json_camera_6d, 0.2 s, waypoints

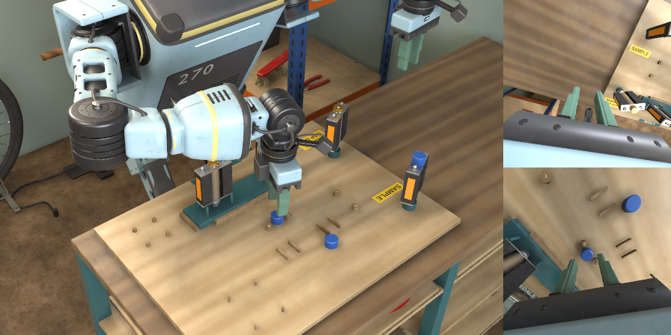R 51 67 1261, 1 77 64, 32 60 -73, 38. L 335 -229 1383, -1 77 64, -71 44 -54, 29. Base. Camera 1762, 0 -77 -64
{"right": {"position": [0.051, 0.067, 1.261], "rotation": [0.947, -0.210, 0.244, 0.322, 0.602, -0.731], "gripper": 0.038}, "left": {"position": [0.335, -0.229, 1.383], "rotation": [0.702, 0.456, -0.548, -0.713, 0.443, -0.544], "gripper": 0.029}, "base": [0.000, 0.000, 0.000]}

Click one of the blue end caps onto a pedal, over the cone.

{"right": {"position": [0.051, 0.067, 1.261], "rotation": [0.948, -0.209, 0.242, 0.320, 0.603, -0.731], "gripper": 0.038}, "left": {"position": [0.348, -0.234, 1.387], "rotation": [0.750, 0.418, -0.512, -0.661, 0.478, -0.578], "gripper": 0.029}, "base": [0.000, 0.000, 0.000]}
